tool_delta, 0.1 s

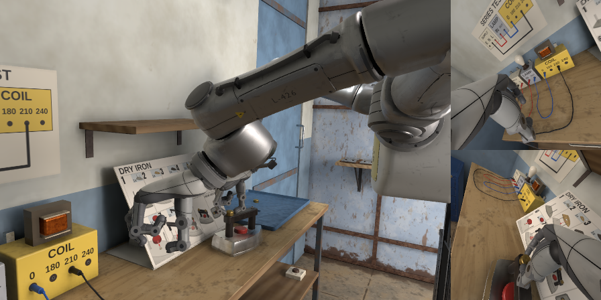R 23 332 1005, 1 100 -1, -95 0 -31, 10, tips 17 32 122, 18 70 124, 7 47 80, -11 43 71. L -110 239 537, -16 99 -5, 98 16 -12, 19, tips 16 -26 122, 17 -75 123, 6 -47 80, -11 -43 71. Base. Camera 448, 0 13 99, 100 -3 0

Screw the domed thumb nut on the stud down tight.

R501499500500499545490t500504499i501493497m500500498r500501498 L500500500500500500501t499500500i499500500m500500500r500500500 B500500500
